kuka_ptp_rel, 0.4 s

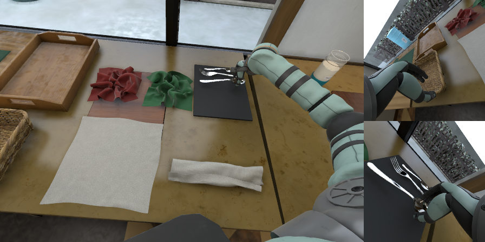R joints 32 63 -17 85 62 -75 64, 575 -487 52, 0 0 -100, 90 -44 0, 33, tips 13 16 105, 18 61 106, 3 63 105. L joints 24 117 -25 136 76 -48 79, 419 348 182, 0 0 -100, -100 -1 0, 34, tips 13 -16 104, 18 -63 105, 3 -62 105. Torso joints 193. Base. Head -23 46. Camera 163 -32 550, 49 -27 -83, -38 -92 7

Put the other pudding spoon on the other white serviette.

R: PTP_REL {A1 -6.35, A2 3.05, A3 1.97, A4 11.19, A5 0.16, A6 -3.74, A7 8.11}
R: GRIP(19.0)
L: PTP_REL {A1 -0.02, A2 -0.16, A3 0.08, A4 -0.07, A5 0.09, A6 -0.16, A7 -0.08}
L: GRIP(33.9)
